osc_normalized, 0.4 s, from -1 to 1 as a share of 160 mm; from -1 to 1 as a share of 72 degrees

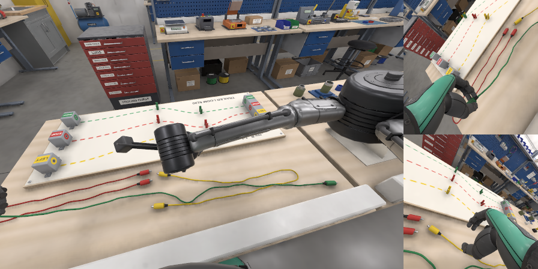R 368 50 90, 0 1 -100, 100 -9 0, 38, tips 15 21 125, 23 73 126, 6 73 125, -10 40 66, -22 39 59. L 214 469 109, -26 3 -97, -96 11 26, 8, tips 15 -35 125, 24 -58 125, 7 -58 125, -10 -43 56, -22 -41 51. Base. Head 0 42. Camera 116 1 470, 69 0 -73, 0 -100 0

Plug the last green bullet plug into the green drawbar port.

[0.161, -0.593, 0.165, 0.003, 0.000, 0.033, -0.01, 0.000, 0.000, 0.000, 0.000, 0.000, 0.000, 0.000, 0.000, 0.000, 0.000, 0.000, 0.000, 0.000, 0.000, 0.000, -0.003, 0.000, 0.001, 0.000, 0.000, 0.000, 1.00, 0.000, 0.000, 0.000, 0.000, 0.000, 0.000, 0.000, 0.000, 0.000, 0.000, 0.000, 0.000, 0.000, 0.000, 0.000, 0.000, 0.000, 0.000, 0.000, 0.000]
